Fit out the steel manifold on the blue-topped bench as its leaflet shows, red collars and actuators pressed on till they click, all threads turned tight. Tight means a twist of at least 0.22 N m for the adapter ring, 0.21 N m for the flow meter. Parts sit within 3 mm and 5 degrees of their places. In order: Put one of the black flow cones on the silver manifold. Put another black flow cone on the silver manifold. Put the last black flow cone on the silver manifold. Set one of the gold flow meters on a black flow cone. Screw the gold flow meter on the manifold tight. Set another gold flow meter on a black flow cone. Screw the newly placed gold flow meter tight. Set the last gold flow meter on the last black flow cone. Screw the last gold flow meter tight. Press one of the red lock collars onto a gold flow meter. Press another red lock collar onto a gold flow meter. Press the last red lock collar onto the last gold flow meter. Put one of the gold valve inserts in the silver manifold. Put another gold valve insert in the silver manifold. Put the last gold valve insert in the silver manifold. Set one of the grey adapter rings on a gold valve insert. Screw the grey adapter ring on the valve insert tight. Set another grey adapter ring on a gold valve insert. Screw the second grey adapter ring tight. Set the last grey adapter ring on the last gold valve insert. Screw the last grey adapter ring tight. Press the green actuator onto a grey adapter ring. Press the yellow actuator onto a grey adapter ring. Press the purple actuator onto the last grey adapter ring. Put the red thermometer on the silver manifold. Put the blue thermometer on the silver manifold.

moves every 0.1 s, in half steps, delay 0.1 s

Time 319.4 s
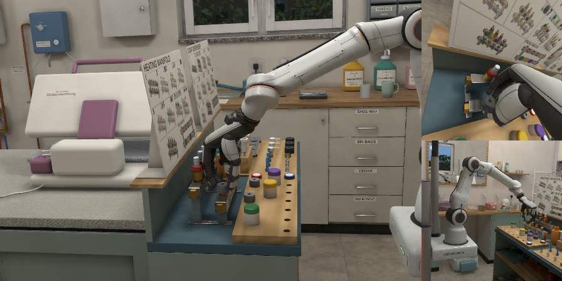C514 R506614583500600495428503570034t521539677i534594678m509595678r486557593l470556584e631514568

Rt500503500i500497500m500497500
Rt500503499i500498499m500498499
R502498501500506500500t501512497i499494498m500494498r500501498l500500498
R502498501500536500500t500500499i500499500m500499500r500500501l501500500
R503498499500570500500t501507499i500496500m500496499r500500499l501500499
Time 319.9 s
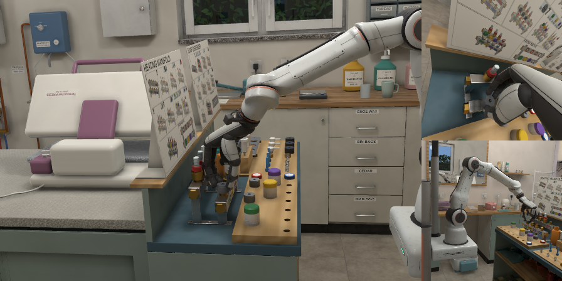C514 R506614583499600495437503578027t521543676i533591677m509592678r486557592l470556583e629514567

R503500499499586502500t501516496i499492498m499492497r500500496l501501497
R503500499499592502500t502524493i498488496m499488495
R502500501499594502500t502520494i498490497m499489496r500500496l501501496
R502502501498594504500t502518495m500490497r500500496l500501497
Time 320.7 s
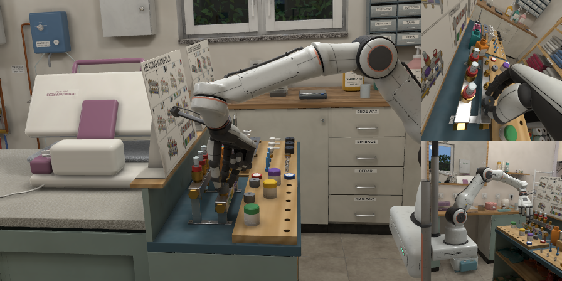C514 R505614583488599504560504580024t521544676i534589678m509591677r486558584l470558576e601529562

R500504500499586502500t501511497r500501497l500501497
R500504500497576501500i499495498m500495498r500502497l500501497
R502502501497546501500t501510497i499495498
Rt501509498i499496499m500495499r499502499
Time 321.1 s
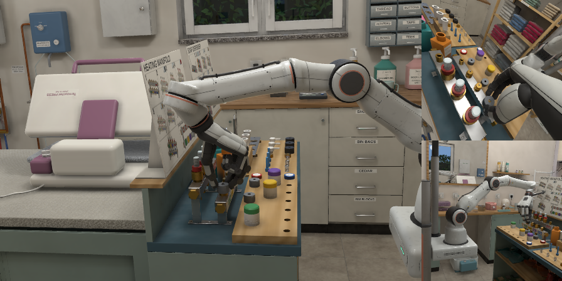C514 R505614584490599511595506531025t521544676i534589677m509591677r486559580l469560572e585545565

R502502501498502499500m500495499r499502499
Rt501511497i499495498
Ri499495498m500495498
Rt501508498i499496499m500496499
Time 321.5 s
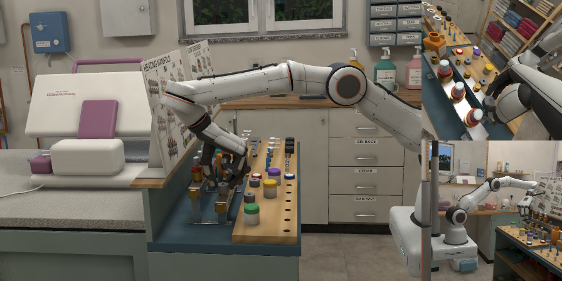C514 R505614584491599511595505530025t521544676i534590677m509591677r485561579l469560572e584545566

Rt500503500i500499501m500499500
R502502501500492500500t500499500i500501500m500501500
R504502502500464500500t500499500i500501500m500501500
R504500502501436498500t500498500i500502500m500502500
R504496502499418497500i500502500m500502500
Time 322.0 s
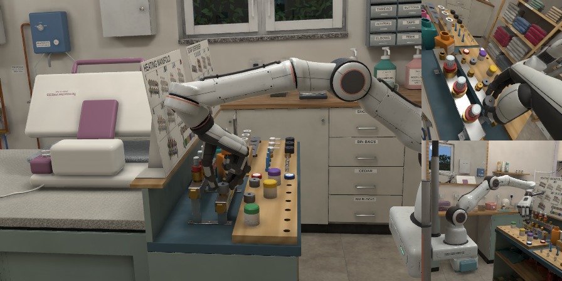C514 R505614584490599509588505548029t522542676i534591678m509592678r485561579l469560572e587542565

R504496502499410497500
R504494502500408496500
R502494501500406494500
R502496501500404494500
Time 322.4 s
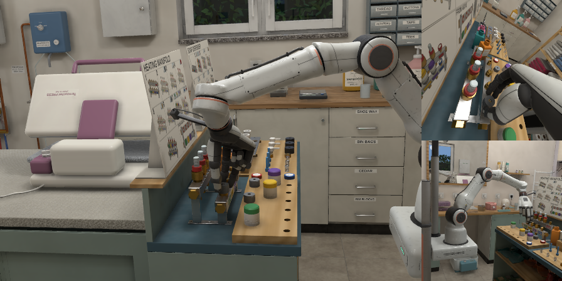C514 R505614584491600500539503592032t521541676i534593678m509594678r485561579l469560572e602528562

R502496501502404496500r501500500l499500500
R502494501502406496500r501499502l500499502
R504494502501408498500t500499500i500501500l500499502
R504496502500412500500r500497509l501497507
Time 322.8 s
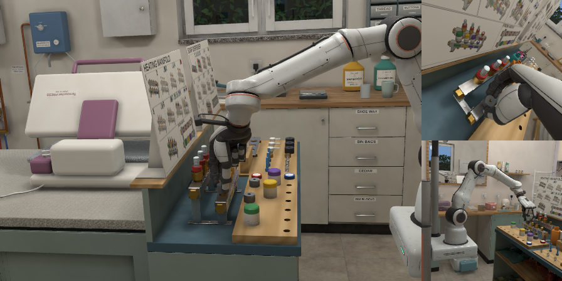C514 R506615583498600496468503595032t521541676i534593678m509594678r486560580l468559573e619518565

R504494502501420503500r500499506l500499504
R504494502500452504500t500499500r499499504l502498507
Rr499500503l502499506
R502496501498498504500
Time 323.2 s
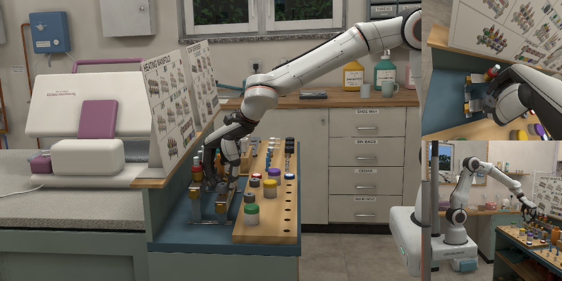C514 R506614583500600495428503570033t521539676i534594678m509594678r486558588l470556581e631514568

R501498503r500500503
Rr500500503l500500501
Rt500502500i500498500m500498500r500499504l500500501
R502498501500502500500t500504500i500496500m500496500
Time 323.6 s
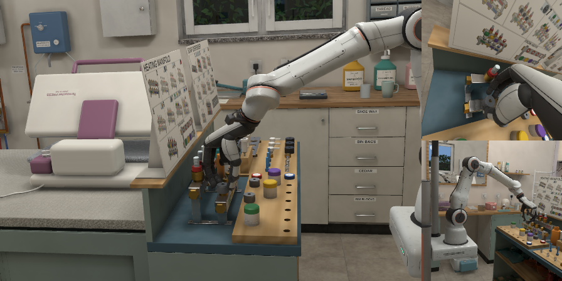C514 R506614583499600495428503570033t521540676i534593678m509594678r486558592l470556584e631513568

R502498501500508500500m500496500
R503498499500538500500t501506499i499498500m500498499r500500499
R503500499500568500500t501512497i499496499m500495498r500500496l501500496
R501500498500586500500t502516495i499494498m500493497
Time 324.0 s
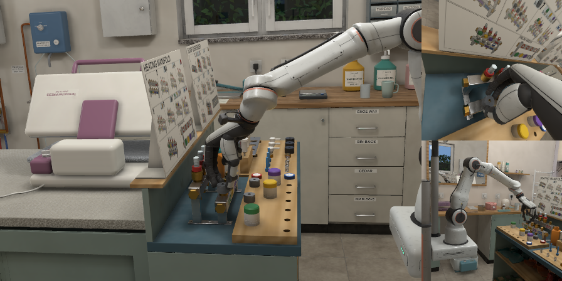C514 R506614583498600495443503582028t521543676i534591678m509592678r486557593l470556584e629514567

R503500499499592502500r500500496l501501496
R502500501498594504500t502515496i499492498m499492497r500500496l501501496
R502500501498596504500r500501496
R502500501498594504500r500501496l500501497
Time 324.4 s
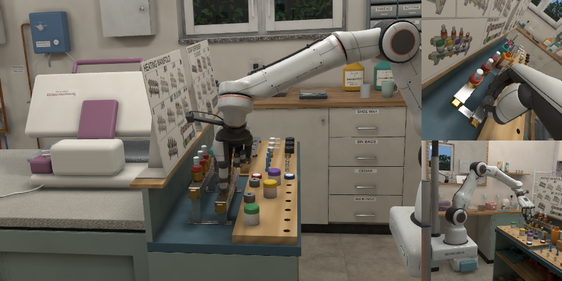C514 R506614583491600498519504598025t521544676i534590678m508590677r486557587l470557578e610523563

R503500499500596504500t502514496i499494498m500493498r500501496l500501497
R503500499501594503500m500494498r500501496l500501497
R500502500499592502500t502513497r500501496l500501497
R500502500499586502500t501512497m500495498l500501497
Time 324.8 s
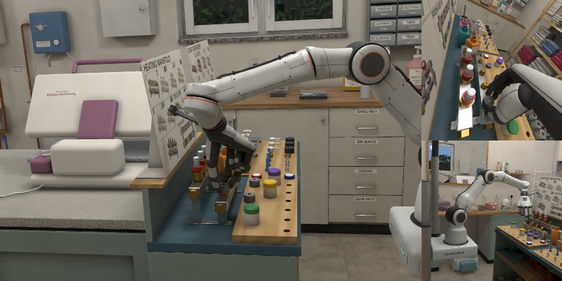C514 R505614584489599507578505562025t521544676i534590677m508590677r486558582l469558574e592536563

R500500500497574501500i499495499r499502498l500501498
R501502503497546501500
R502502501497516501500r499502499
R502500501t502511498m500495499
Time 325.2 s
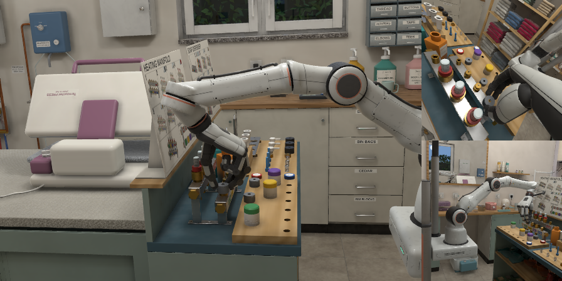C514 R505614584491599511595506531025t521544676i534590678m509590677r486560580l469559572e585545566

Rr500501499
Rt501508498i499496499m500496499
Rt500503499i500499500m500499500
R502500501500492500500t500500499i500501500m500501500r500499500
R504500502500464500500t500499500i500501500
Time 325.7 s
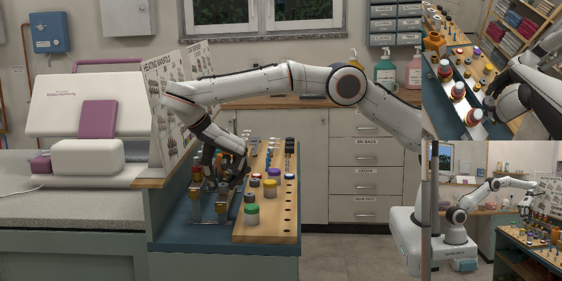C514 R505614584491599510595506531026t521543676i534590678m509591677r486561580l469559572e585545566

R504500502501436498500t500498500i500502500m500502500
R504498502499418497500
R504498502499410497500r500501500
R504496502500406496500
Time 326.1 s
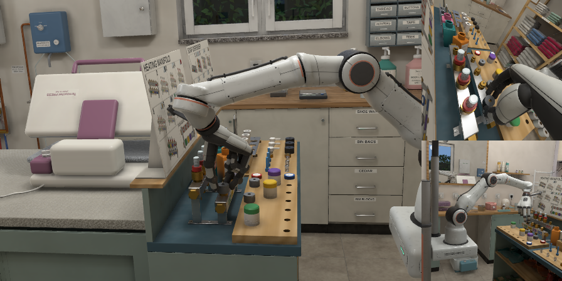C514 R505615584489599504568504573031t521540676i534592678m509593678r486560580l469559572e597532563

R502496501500404494500
R502496501500402494500t500499500i500501500r500498504l500499502
R502494501502410496500
R502494501502444501500r500498506l501496504
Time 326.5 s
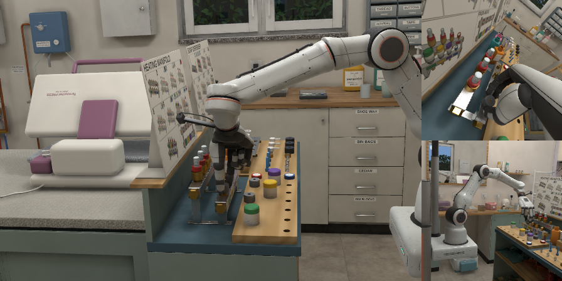C514 R506615583495600497503503600032t521540676i534593678m509592677r486559582l469559573e614520564

R502496501r500500504l501497504
Rr500499503
R502498501500500500500m500501500r500500502l501500502
Rl501501501
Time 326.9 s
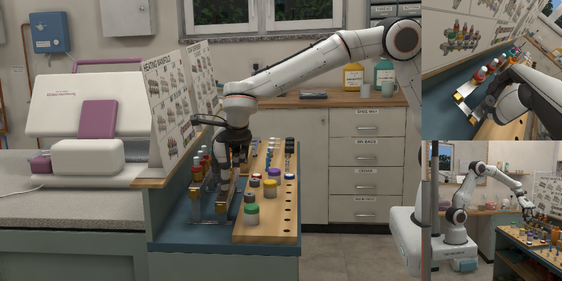C514 R506615583495600497487503599032t521540676i534593678m509593677r486558587l469555578e617519564

Rl500501501
Rl500501501
hold
hold
Rm501500501
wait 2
R504498502t500504500i499495500m500495500r500499506l501499505
R504498502499502502500m500494499
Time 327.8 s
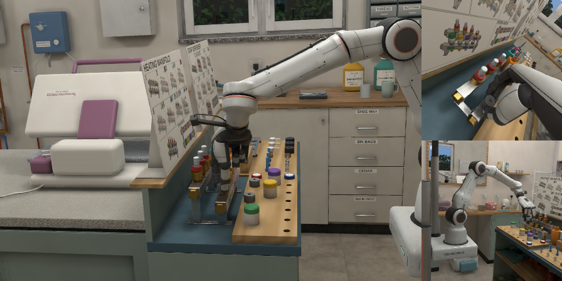C514 R506615583495600497486503599033t521540676i534593678m509593678r486558588l469557579e617519564

Rt500504500i500495500m499499499
R502498501500510500500t501505499i500498499m499496498r500500501
R502498501499542502500t502518495i499492497m499490496r500501497l500501498
R502498501500576506500t503529490i498487495m499485494r500500496l501500496
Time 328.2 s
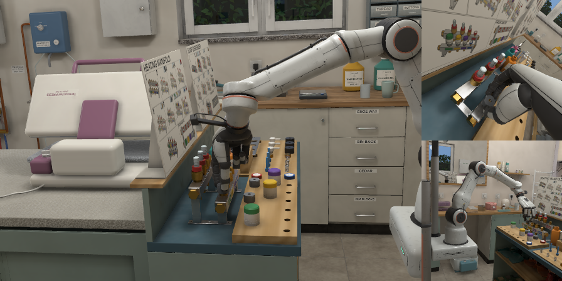C514 R506615584494600497494503600027t521542677i534590678m509591678r486557594l470556584e614521563

R503498499500592506500t503529490i498487496r500500496l501501496
R502498501500596506500t504531489i497486496m500486495r500500496l501501496
R502500501500594504500r499500496l501501497
R502500501500592504500i497486495r499500496l500501497
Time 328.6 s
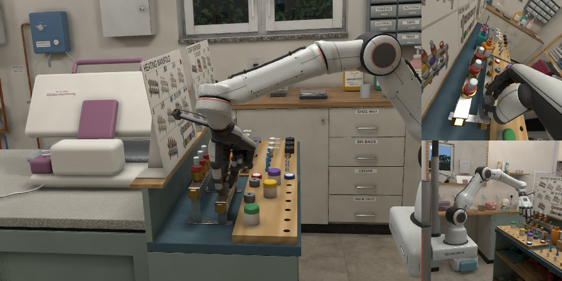C514 R506615584488599504559504581024t520544676i534589678m509589677r486557588l470557579e597532562

R499500502499588502500r500501496l500501497
R499500502497576501500
R501500503497546501500t505529490i498487496r500501496l500501497
hold
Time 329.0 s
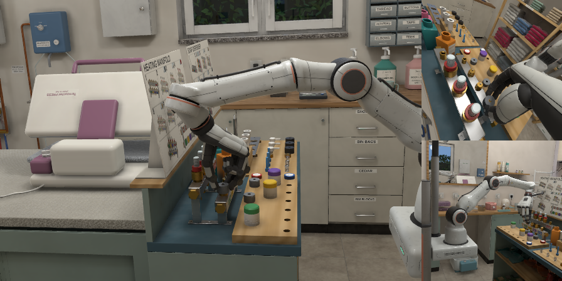C514 R505615584491599511594505533024t519544676i534588677m509590678r486558584l470558576e585545566

Rt506528490i498488496r499501497l500501497
hold
Rt505521493i498491497m499490496r500501499
Rt501507498i499497499m500497499r500500501l500500501
Rt500499500i500501500m500501500
R502498501499498502500t500499500i500502500m500501500
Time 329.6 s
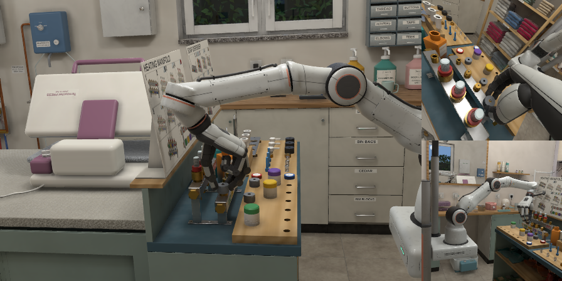C514 R505615584491599510595505531026t519543676i534588677m509590678r486559581l469559573e584545566

R502498501499492502500t500499500i500502500m500502500
R504498502500466500500t501499500i500502500m500502500
R504498502501436498500t501498500i500502500m500503500
R504496502501416498500
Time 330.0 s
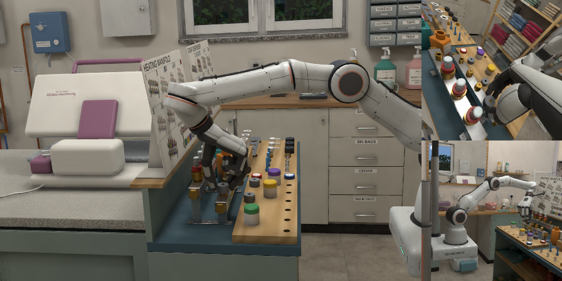C514 R505615584490599508588505548031t519540676i534591677m509593678r486559582l469559574e590539564

R504496502499410497500m500501500
R502494501500408496500r500498504l501497504
R502494501502406494500t501500500i500501500r500496505l500499505
R502494501502404494500r500499508l501498507
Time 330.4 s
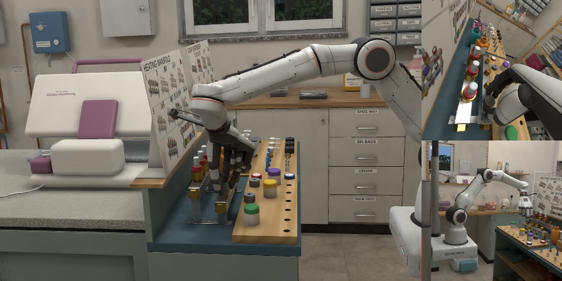C514 R505615584490600500545504589033t519539676i534592678m509594678r486558583l469558574e602528562

R502494501502412496500t502500500l501499506
R504494502501446498500r500500504l501498504
Rr500500503l500500502
R502498501501498503500l500500502
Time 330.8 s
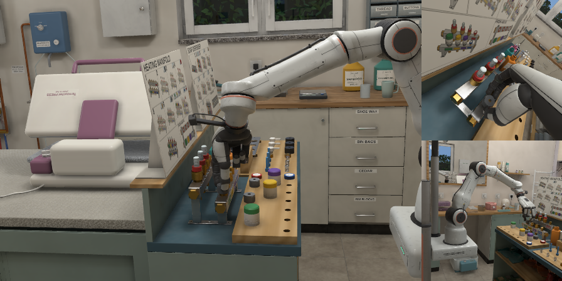C514 R506615583496600496486503599033t521539676i534593678m509593677r486556591l470556583e617519564

Rm500501501r500501502
R502498501
Rt500501500i500499500m500498500
Rt500503501i500497501m500495500
R502498501500502500500m500494500r500500501
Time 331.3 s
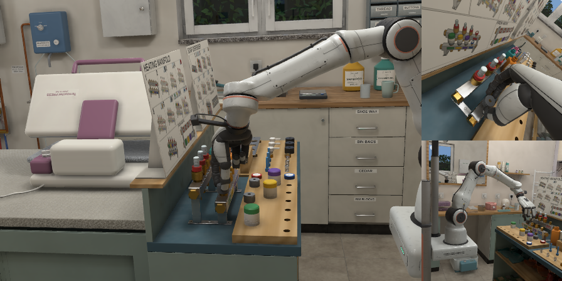C514 R506615583495600497486502599032t521540676i534593678m509593678r486557593l469556584e617519564

Rt500504500i499496500m500499500
R502498501499510502500t500501499i499498499m500498499
R504498502498542504500t501513496i499493498m500493497r500501498l501500498
R504498502498576504500t502523493i498489497m500487495r500500496l501501496
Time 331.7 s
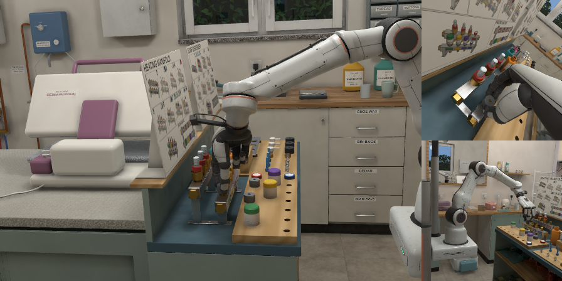C514 R506615584494600497490502599028t521541677i534590678m509592678r486557594l469556584e616519564

R503500499500594506500t503528492i498487496m499487495r500500496
R503500499500596506500t505530490i498487495m499486494r500500496l501501496
R503500499500594504500t508532489i498486495m499484493r500500496l501501497
R503502499498592504500i498487496r500500496l500501497
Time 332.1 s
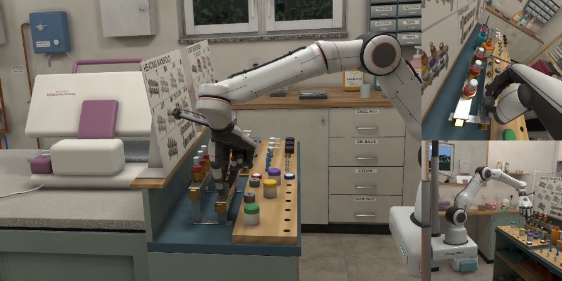C514 R505614584488599503551504586024t517544676i534587677m509590678r486557589l470557580e601529562

R503502499498588504500t512530490i497489496r500501496l500501497
R502502501497578501500t514529490r500501496l500501497
R503502499496550500500t516527491m499484493r499501496l500501497
R503502499t518527492i497491497r499501496l500501497
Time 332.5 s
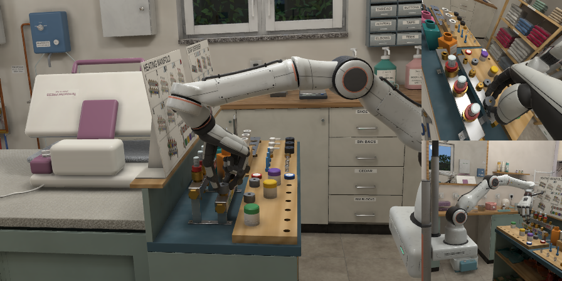C514 R505614584490599511592505539022t512545675i535586677m509591678r486558584l470558576e586543565

Rt520526492i497489497l500501497
Ri497487496m499485494r500502498
Rt514520495i497490497m499489496
Rt504507499i499496499m500496499r500500501l500500501
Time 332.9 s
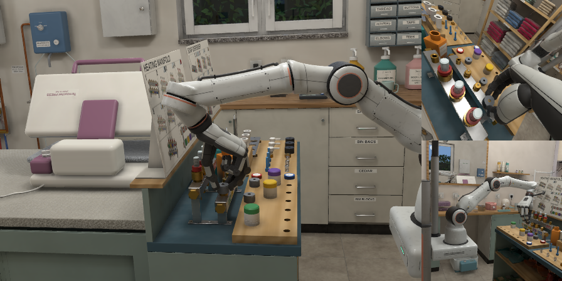C514 R505614583491599510595506532023t514545675i534589678m509590677r486560580l469560572e585545566

R502500505500500500500t499500500i500501500m500501500r500499501
Rt500499500m500501500
R501502503500494500500t501498500i500502500m500502500
R503500503501464498500t502498500i500502500m500502500
R503498503501432498500t502498500i500503500m500502500
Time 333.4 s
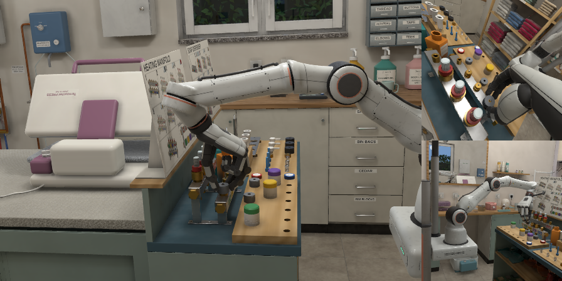C514 R505615584491599510594506534027t512543675i535590678m509592678r486559581l469560573e585544565

R504496502499416497500i500502500
R504496502499408497500
R504494502500402496500
R504494502500408494500m500499500
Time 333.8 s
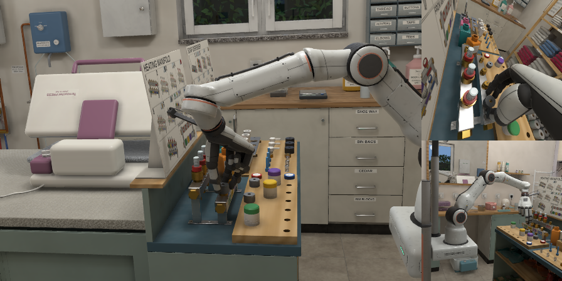C514 R505615584490599501550504586032t514541675i535593678m509594678r486558581l469560573e603527562

R503494499501442498500t499501500
R503496499
Rt501500500r500499501l501499501
Rt503499500m500501500r500499503l500499502
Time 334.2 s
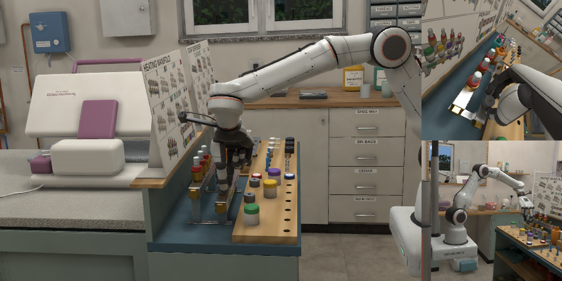C514 R506615584492600498518503598030t513541675i535593678m509593678r486558581l469560573e609523563

R504496502500500500500t508501501i499498500m500498500r500499512l501496511
Rt507503501i499495500m500495500
R502498501500502500500
Rt502500500i499500500m500499500
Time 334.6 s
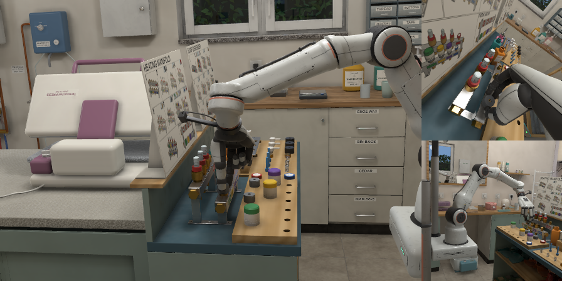C514 R506615584492600498518503598028t520541677i534591678m509591678r486557593l469555584e609523563

R502500501500510500500t502512497i499495499m500495498r500500499l501500499
R502498501500544504500t503524492i498490496m500490495r500500496l501501496
R502498501500580506500t503533488i498484495m499485493
R503500499500596504500r500500496l501501496
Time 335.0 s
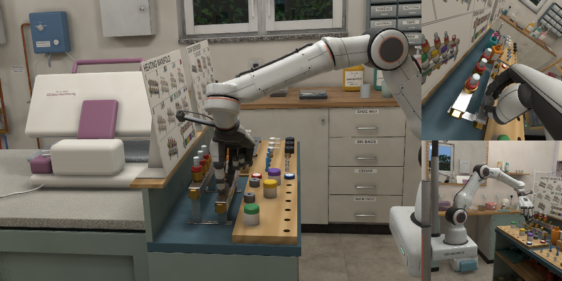C514 R506615584489599501540504592025t518544676i534589678m509591678r486557591l470556582e602528562

R503500499500598504500t509531490m499483493r500500496l501501497
R504500502500592504500t514530490r500500496l501501497
R502500501497582501500t517529491r500501496l500501497
R501500503496552500500t518528491r500501496l500501497
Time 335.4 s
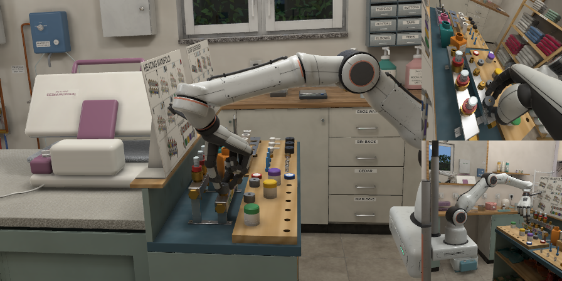C514 R505614584489599510589505545021t510546675i535587677m509590677r486557586l470557578e586543565

Rt519527492m499485494r499501496l500501497
Rt519524492r499501496l500501497
R500500504t520523493i496487496m499487495l500501497
Rt515518495i497490497m499491496l500501499
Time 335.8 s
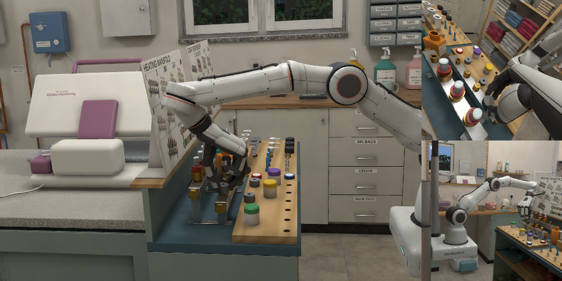C514 R506614583491599510595505531021t511547674i535588678m509589677r486558581l469559574e585545566

Rt505506499i499497499m500497499r500500501l500500501
R502498505500500500500t499500500i501500500m500501500
R502496505t500499500i500501500
R500492504t501498500i500502500m500502500r500500501
